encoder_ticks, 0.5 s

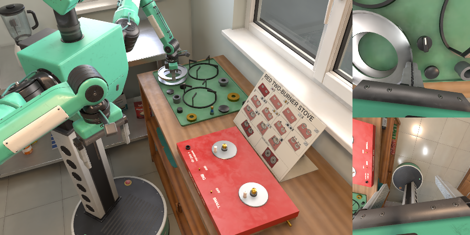R joints 117 65 -88 123 -65 106 -101, 421 -300 483, -1 0 -100, -30 -95 0, 110. L joints 59 123 -123 117 75 -29 33, 71 621 60, 0 0 -100, 58 -82 0, 3. Torso joints 757. Base. Camera 876 -677 1055, -40 65 -65, 87 49 -6
3381,2787,1048,3447,1311,3250,901,110,2714,3444,648,3382,2899,1713,2426,3,757,0,0,2048

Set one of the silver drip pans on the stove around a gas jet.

3382,2789,1049,3447,1311,3250,900,110,2708,3469,676,3401,2916,1689,2407,0,757,0,0,2048
